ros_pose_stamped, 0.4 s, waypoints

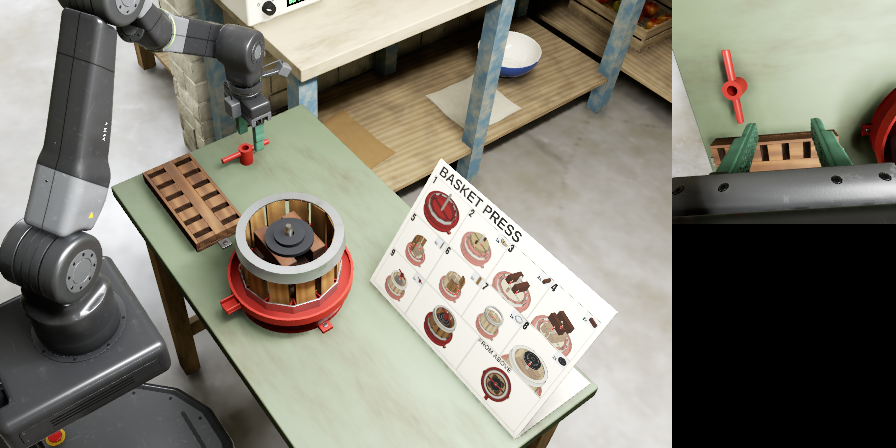R 542 205 150, 0 -1 -100, 1 -100 1, 56. Base. Camera -5 -865 1210, 39 54 -75, 82 -58 1
pose: {position: {x: 0.5419, y: 0.2047, z: 0.1498}, orientation: {x: 1.000, y: 0.004, z: -0.002, w: 0.005}}
gripper: {position: 0.0564}
base: {forward: 0.0000, left: 0.0000, turn_left: 0.000}

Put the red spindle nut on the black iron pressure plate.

pose: {position: {x: 0.5662, y: 0.2854, z: 0.0824}, orientation: {x: 1.000, y: -0.001, z: 0.000, w: 0.002}}
base: {forward: -0.0001, left: 0.0000, turn_left: 0.000}
